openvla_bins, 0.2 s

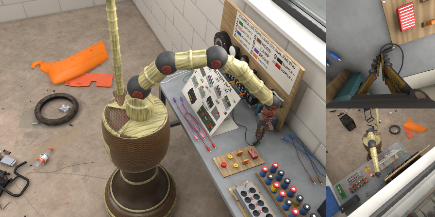R 553 162 1864, -2 69 73, -100 5 -8, 3. Base. Camera 1483, 1 -69 -72

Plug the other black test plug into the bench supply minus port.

128 128 129 128 101 99 1 128 128 128
